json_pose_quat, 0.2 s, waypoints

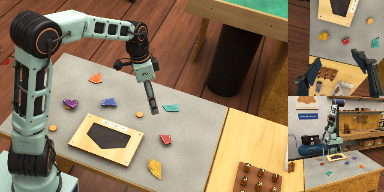R 426 -226 266, 0 -33 -94, 88 45 -16, 88. Base. Camera -469 -412 1209, 68 17 -71, 34 -94 10
{"arm": {"position": [0.426, -0.226, 0.266], "rotation": [0.087, 0.502, 0.848, -0.145], "gripper": 0.088}, "base": [0.000, 0.000, 0.000]}

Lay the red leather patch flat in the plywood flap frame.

{"arm": {"position": [0.452, -0.248, 0.216], "rotation": [0.049, 0.523, 0.846, -0.093], "gripper": 0.072}}
